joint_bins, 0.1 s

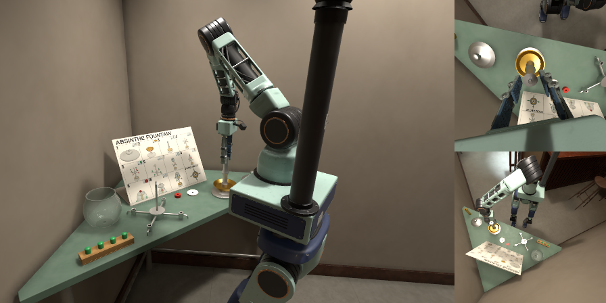R joints 4 47 -45 108 46 46 94, 403 -296 188, 0 0 -100, -19 98 0, 46. Torso joints 411. Base. Camera -226 706 658, 50 -80 -35, -84 -54 5

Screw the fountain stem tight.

134 124 137 128 119 124 95 85 128 128 128 128
